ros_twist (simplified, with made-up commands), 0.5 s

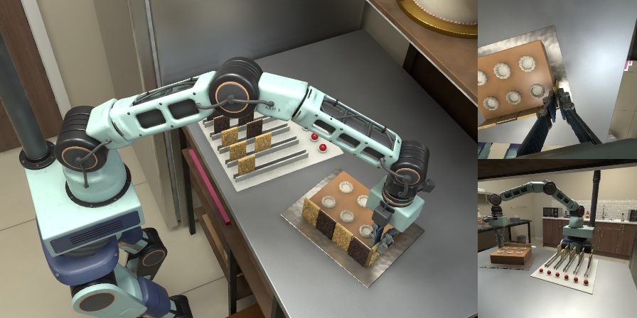R 565 -380 91, 0 -1 -100, 32 -95 1, 7. Base. Camera 6 -821 1140, 27 58 -77, 91 -42 1

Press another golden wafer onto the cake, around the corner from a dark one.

twist: {linear: {x: 0.002, y: -0.005, z: -0.001}, angular: {x: 0.01, y: 0.00, z: 0.00}}
gripper: {position: 0.018}
cmd_vel: {linear: {x: 0.000, y: 0.000}, angular: {z: 0.000}}
